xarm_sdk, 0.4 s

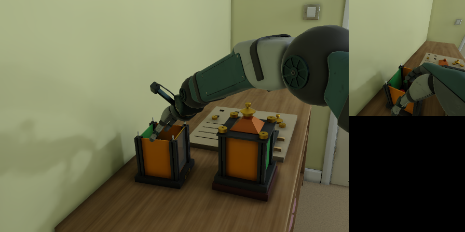R 303 -795 961, 58 -24 -78, -46 -88 -7, 75, tips 15 2 126, 21 90 125, 4 95 125. Base. Camera 388 37 1353, -15 -91 -38, -98 18 -6
arm.set_servo_cartesian([302.6, -795.2, 960.9, -174.6, -38.7, -30.9])
arm.set_gripper_position(666)
arm.move_thumb(14.8, 2.2, 125.6)
arm.move_index(20.8, 90.3, 125.5)
arm.move_middle(4.0, 94.6, 124.9)
base.move(0.0, 0.0, 0.0)

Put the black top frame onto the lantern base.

arm.set_servo_cartesian([291.3, -753.6, 983.4, -176.3, -25.9, -19.0])
arm.set_gripper_position(507)
arm.move_thumb(15.5, 12.3, 124.3)
arm.move_index(21.3, 80.5, 125.2)
arm.move_middle(4.0, 80.5, 125.2)
